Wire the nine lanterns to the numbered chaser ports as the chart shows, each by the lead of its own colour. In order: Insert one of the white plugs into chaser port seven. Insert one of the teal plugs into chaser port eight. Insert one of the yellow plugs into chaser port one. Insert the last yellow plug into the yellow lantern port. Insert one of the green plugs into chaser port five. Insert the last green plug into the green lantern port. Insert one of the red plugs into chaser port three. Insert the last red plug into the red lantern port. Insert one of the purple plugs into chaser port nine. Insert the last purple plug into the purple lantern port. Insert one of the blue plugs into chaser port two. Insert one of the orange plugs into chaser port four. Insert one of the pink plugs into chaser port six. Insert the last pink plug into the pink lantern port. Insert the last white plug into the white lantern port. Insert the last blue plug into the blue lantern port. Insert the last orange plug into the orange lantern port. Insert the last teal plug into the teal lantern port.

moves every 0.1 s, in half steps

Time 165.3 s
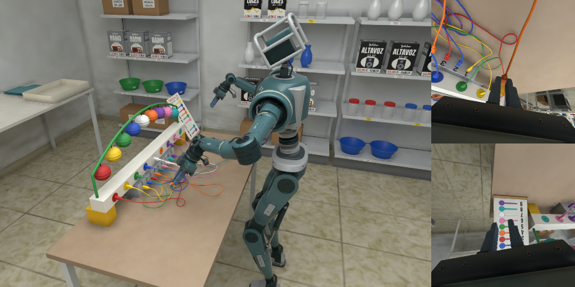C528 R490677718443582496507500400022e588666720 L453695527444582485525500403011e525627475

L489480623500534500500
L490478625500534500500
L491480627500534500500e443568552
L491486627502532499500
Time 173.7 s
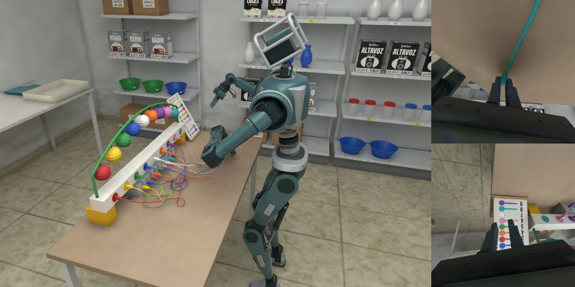C528 R490677718443582496507500400022e588666720 L523718635540582541429500570011e494669538

L453432524500450500500
L442440527500436500500
L433450532500428500500
L429460533500424500500
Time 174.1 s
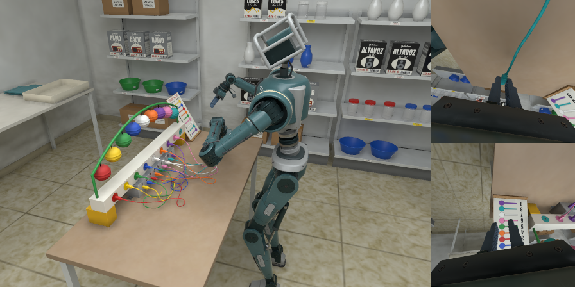C528 R490677717443582496507500400022e588666720 L512705640519582554406500534011e493667537

L429464533502420499500
L431464533502420499500
L434466530500420500500
L433468528500420500500
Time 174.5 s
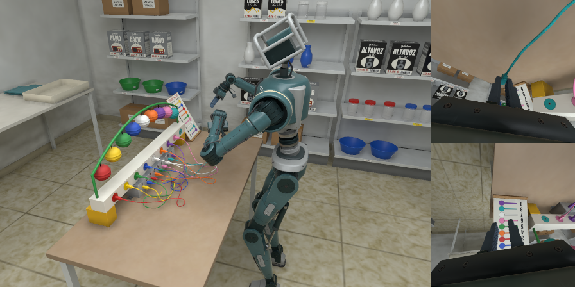C528 R490677717443582496507500400022e588666720 L497698647487582556403500477011e494669544

L431470528500420500500
L428470530500420500500
L426476532500422500500
L423482533500424500500e509482592
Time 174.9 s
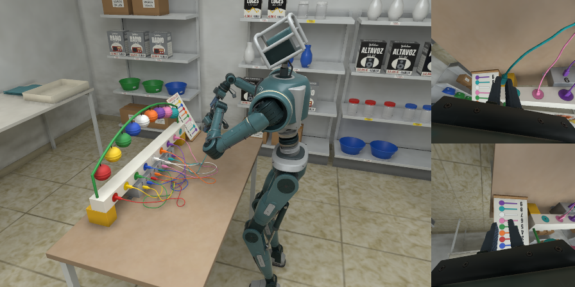C528 R490677718443582496507500400022e588666720 L482692653459582540431501428011e496670561

L419494535500430500500e507474588
L416506533500442500500
L419520530499462503500
L426530526499480503500
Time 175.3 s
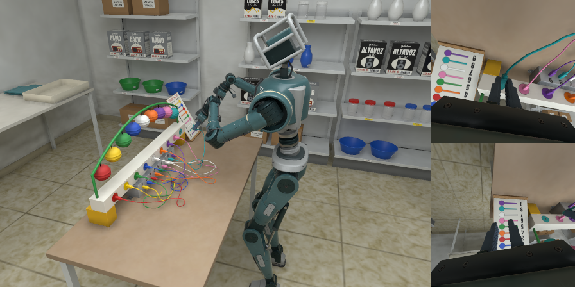C528 R490677718443582496507500400022e588666720 L464693661446582519467500406011e498665577

L441532519
L456528514502500499500
L471520509
L485512505
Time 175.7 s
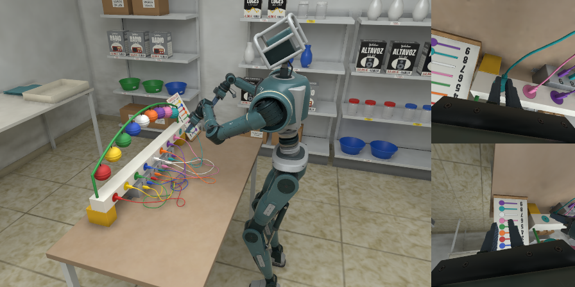C528 R490677718443582496507500400022e588666720 L454698664445582518470500405011e499663581

hold
L498502501
hold
hold
L491502505
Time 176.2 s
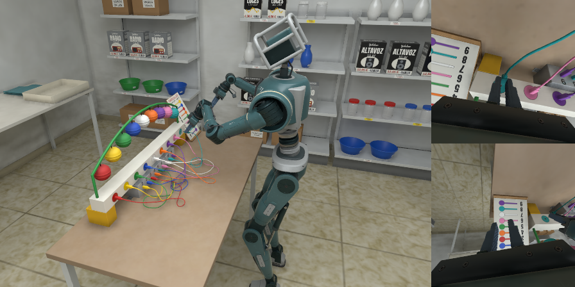C528 R490677718443582496507500400022e588666720 L453699664445582518469500405011e499662581

L482504508
L480504509
L483502506
L483498506
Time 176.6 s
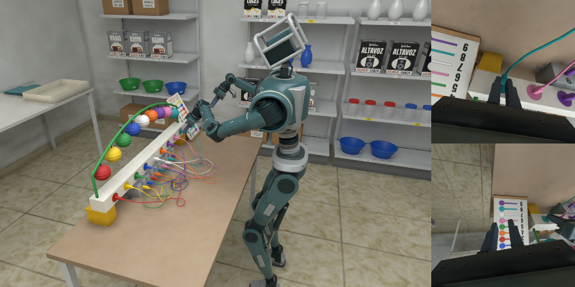C528 R490677718443582496507500400022e588666720 L450700665445582518470500405011e499661584

L483498506
L481500506
L479500507
L479500507
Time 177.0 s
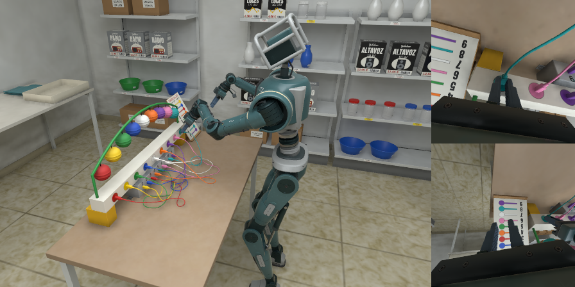C528 R490677717443582496507500400022e588666720 L447700666446582517470500405011e499659586

hold
L494500502
L502500499
L504500499
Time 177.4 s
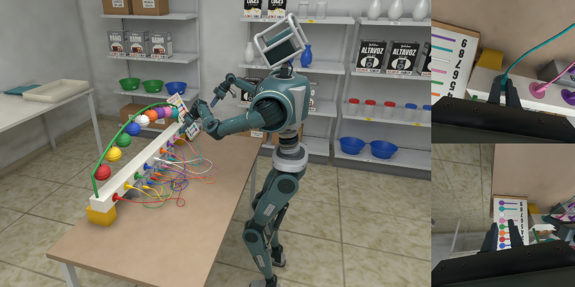C528 R490677717443582496507500400022e588666720 L447700666446582517470500405011e499659585

hold
hold
L504500501500500500514
L504500501500500500511
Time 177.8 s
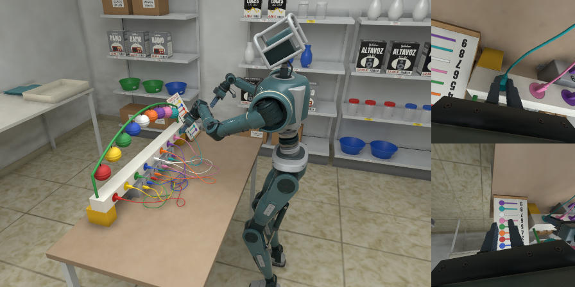C528 R489677718443582496507500400022e588666720 L447700666445582518469501405019e499660585

hold
hold
L501498497
L509488495
L518474492
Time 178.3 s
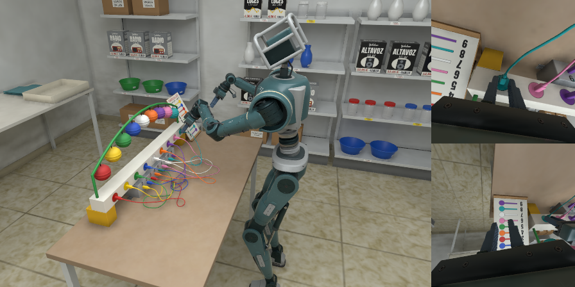C528 R490677718443582496507500400022e588666720 L448699666445582518469500405022e499660584

L532454483e484498478
L540440468500502500500
L533440441498506501500
L517452417497506499500
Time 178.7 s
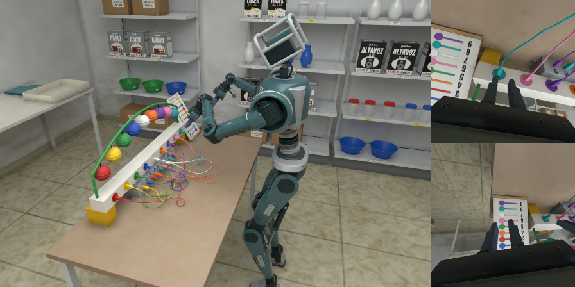C528 R490677718443582496507500400022e588666720 L455688659445581519467500405022e495661577

L498468396499508498500
L483482383500510500500
L475490378500512500500e483510375
L473490376500514500500
